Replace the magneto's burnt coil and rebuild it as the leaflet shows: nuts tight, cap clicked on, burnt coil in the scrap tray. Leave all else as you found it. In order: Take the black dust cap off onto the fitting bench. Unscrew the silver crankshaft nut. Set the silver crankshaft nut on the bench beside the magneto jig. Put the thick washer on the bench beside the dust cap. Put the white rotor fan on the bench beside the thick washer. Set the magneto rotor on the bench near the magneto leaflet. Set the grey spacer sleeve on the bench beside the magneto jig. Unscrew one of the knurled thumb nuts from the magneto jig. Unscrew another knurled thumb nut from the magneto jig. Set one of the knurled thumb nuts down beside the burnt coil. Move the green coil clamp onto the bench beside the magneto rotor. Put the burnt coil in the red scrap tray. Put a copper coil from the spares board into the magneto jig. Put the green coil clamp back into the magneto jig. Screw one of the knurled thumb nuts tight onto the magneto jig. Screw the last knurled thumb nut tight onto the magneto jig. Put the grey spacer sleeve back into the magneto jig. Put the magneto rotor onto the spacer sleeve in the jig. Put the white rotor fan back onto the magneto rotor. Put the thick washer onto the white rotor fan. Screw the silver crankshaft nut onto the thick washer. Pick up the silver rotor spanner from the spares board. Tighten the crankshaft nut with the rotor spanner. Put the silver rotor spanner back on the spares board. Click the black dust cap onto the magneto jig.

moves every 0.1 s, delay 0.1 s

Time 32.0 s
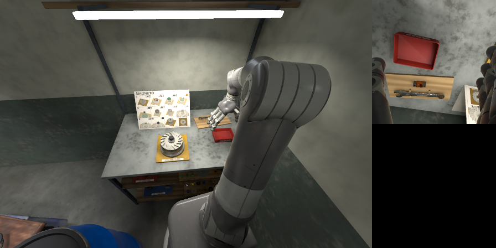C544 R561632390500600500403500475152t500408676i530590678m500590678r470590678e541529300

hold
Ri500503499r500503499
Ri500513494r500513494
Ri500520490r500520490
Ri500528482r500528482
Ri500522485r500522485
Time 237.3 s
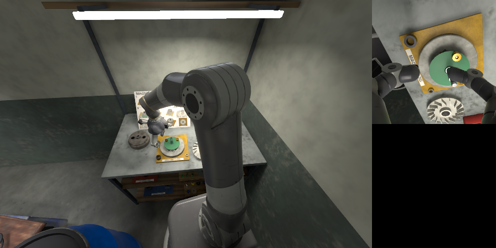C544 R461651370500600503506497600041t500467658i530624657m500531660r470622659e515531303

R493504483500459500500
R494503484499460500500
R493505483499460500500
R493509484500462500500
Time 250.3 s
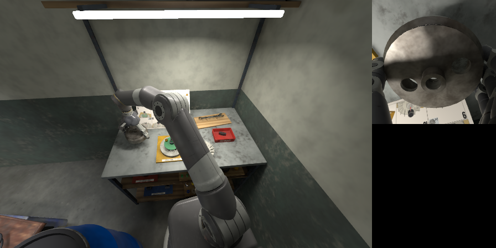C544 R415658396500600500407499538146t500413678i530577678m500582678r470577678e490562336

R523466494
R533477492e526475491
R540486490
R541489490
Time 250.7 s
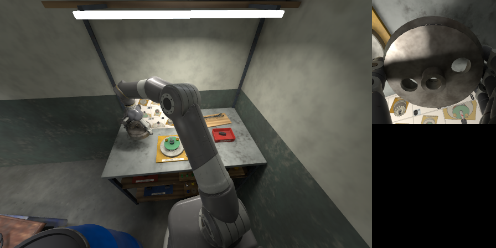C544 R429649393500600500407499538146t500413678i530577678m500582678r470577678e501551330

R540489489
R540488489
R541489490
R541489490
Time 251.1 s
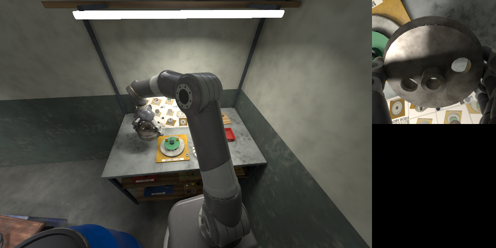C544 R446646388499600501407499537146t500413678i530577678m500582678r470576678e512541323

R540489490
R540488490t500535507r500477503
R541489490
R541489490
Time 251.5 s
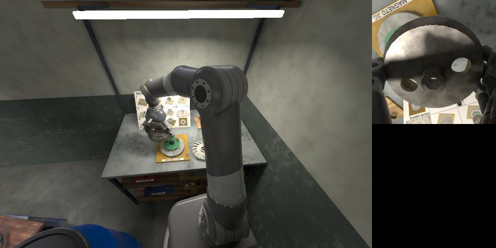C544 R464643384499600501407499537146t500413678i530577678m500582678r470576678e521534313

R536498490
R528512492
R518526496
R508534498
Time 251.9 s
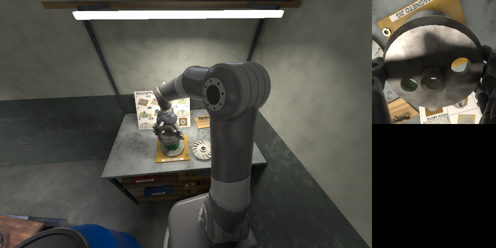C544 R477650381499600500407499537146t500413677i530576678m500582679r470576678e525532309

R502533499
R499525499t500538507i500480502m500478503r500480502
R499515500
R500506499
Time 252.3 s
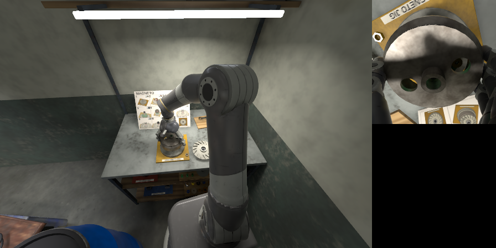C544 R477664381500600500407500538146t500413678i530577678m500582678r470576678e523535316

R501500499
hold
hold
hold
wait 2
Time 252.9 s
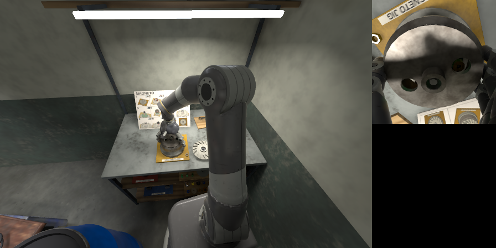C544 R477665380500600500407500538146t500413678i530577678m500582678r470577678e523535316

hold
R500495499
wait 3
R500499500
R500503499
R501506499
R500507499
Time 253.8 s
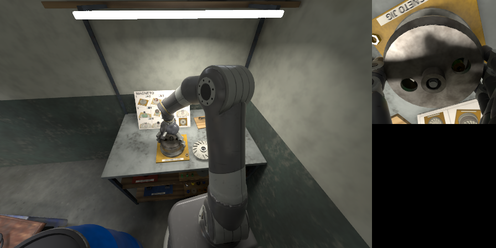C544 R477667380500600500407500538146t500413678i530577678m500582678r470577678e523536318

R500505499
R500502499
R500499500
hold
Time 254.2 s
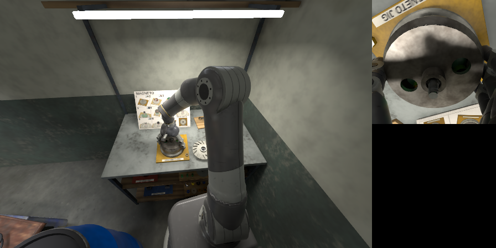C544 R477670381500600500407500538146t500413678i530577678m500582678r470577678e522537320

hold
R500502499t500519505i500489502m500489503r500489502
Rt500501500i500500501m500500501r500500501
Rt500499500i500502500m500502500r500502500
Rt500498500i500503500m500503500r500503500
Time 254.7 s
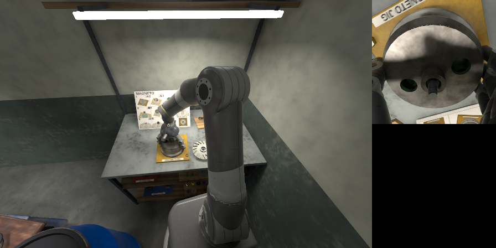C544 R477670381500600500407500538151t500410676i530579678m500584678r470579678e522537320

Rt500499501i500503500m500503500r500503500
R501500500i500510500m500506500r500510500
Rt500499500i500510500r500508500
R500496500r500508500
R500487500
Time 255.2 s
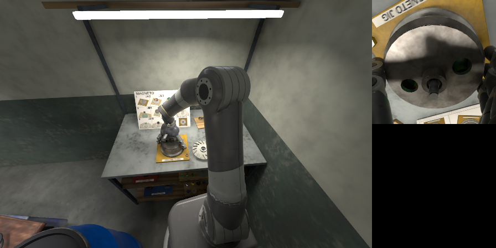C544 R477670381500600500407500538152t500408677i530589678m500591678r470588678e522537319

R500475500t500499499
R500462500
R502454500
R515458497500503501500
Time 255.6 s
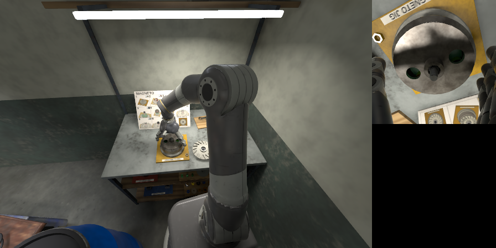C544 R477657381500600501407499538152t500408676i530590678m500591678r470591678e524532310

R530470496500507501500
R543488495499510500500
R550503494499512500500
R552509493499512500500
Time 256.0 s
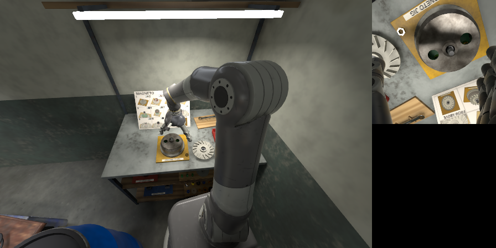C544 R492647379499600501412498548152t500407676i530590678m500591678r470591678e529528299

R553508492500512499500
R553508493500512499500
R552510493500512500500
R549515493500512500500
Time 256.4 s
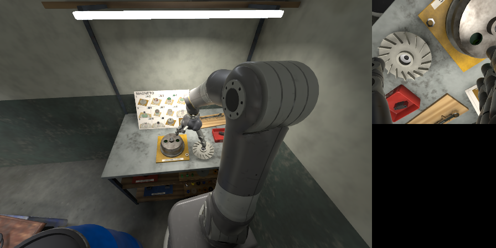C544 R516651375499600501423498564152t500407676i530590678m500591678r470591678e533526294

R543521494499510499500
R527529497499506499500
R510533499
R501524499
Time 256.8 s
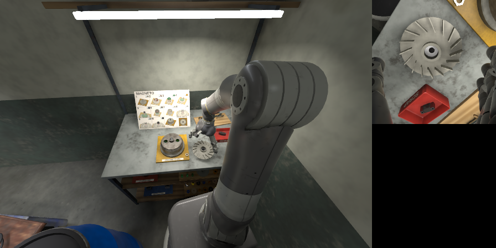C544 R531662373498600500431499573152t500407676i530590678m500591678r470591678e536528300

R499512499501500499500
R500504500
hold
hold
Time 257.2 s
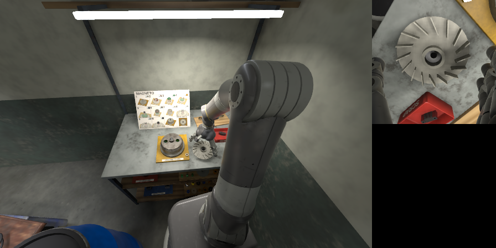C544 R531667373499600501431499573152t500407676i530590678m500591678r470591678e536529302

hold
R499505500
R499512500
R500520500
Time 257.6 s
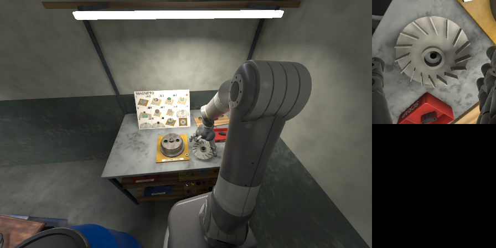C544 R531670373499600501431499573152t500407676i530590678m500591678r470591678e536530304

R500523500
R500519500
R500512500e505504510
R500506500
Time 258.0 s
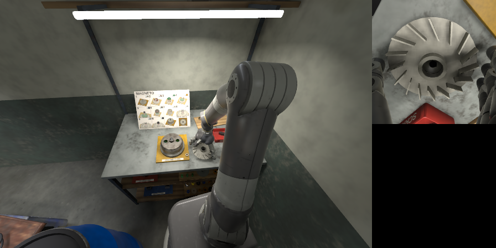C544 R531678373499600501432499573152t500407676i530590678m500591678r470591678e538532311

hold
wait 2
Rt500505500i500496500m500495500r500496500
Ri500495500r500495500
Rt500505500i500495500m500495500
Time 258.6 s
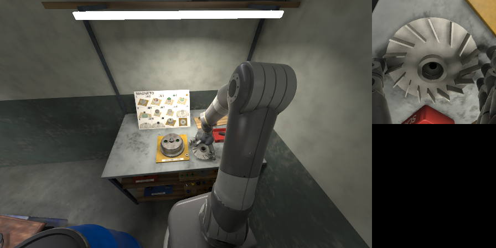C544 R531679373499600501431499573152t500408676i530589678m500590678r470590678e538532311

Rt500504500i500496500m500496500r500496500
Rt500504500i500496500m500495500r500496500
Ri500496500r500496500
Rt500503500i500496500m500496500r500496500
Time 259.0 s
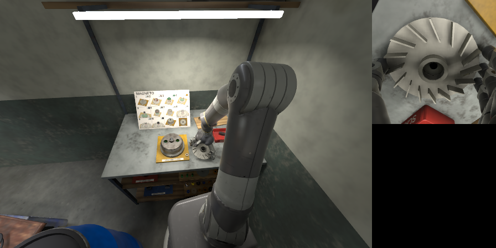C544 R531679373499600501431499573143t500415676i530581678m500582678r470581679e538532311

Rt500498500i500496500m500501500r500496500
Ri500496500
Ri500496499r500497499
Ri500496499r500497499
Ri500496500r500496500
Ri500499500r500495500
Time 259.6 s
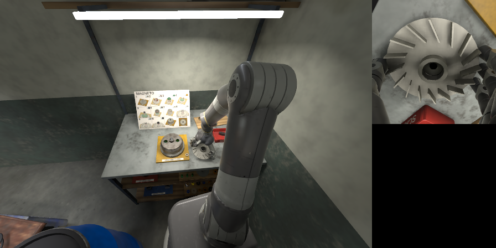C544 R531679373499600501431499573147t500413676i530575678m500583678r470576678e538532311

Rr500495500
Rr500495500
Rt500510502i500496501m500496501r500498501
Rt500518504i500492502m500493502r500495502
